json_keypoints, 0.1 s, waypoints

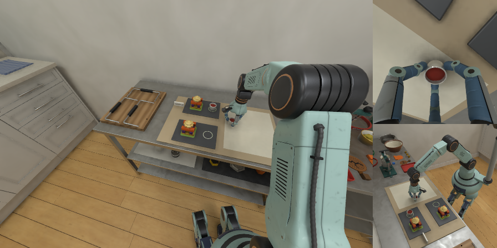R 520 -146 37, -1 0 -100, 95 -30 -1, 39, tips 0 -27 147, 25 15 147, -24 14 147. Base. Camera 60 199 581, 66 -9 -75, -14 -99 0
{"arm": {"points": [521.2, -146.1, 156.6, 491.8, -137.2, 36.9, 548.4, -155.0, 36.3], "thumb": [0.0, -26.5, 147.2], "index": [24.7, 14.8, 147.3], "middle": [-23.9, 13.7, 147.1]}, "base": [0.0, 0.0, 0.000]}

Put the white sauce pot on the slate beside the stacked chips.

{"arm": {"points": [521.5, -146.3, 156.6, 499.3, -139.6, 36.8, 541.4, -152.8, 36.4], "thumb": [0.0, -24.5, 145.6], "index": [20.5, 11.9, 145.3], "middle": [-21.3, 12.4, 145.1]}, "base": [-0.1, -0.2, 0.000]}
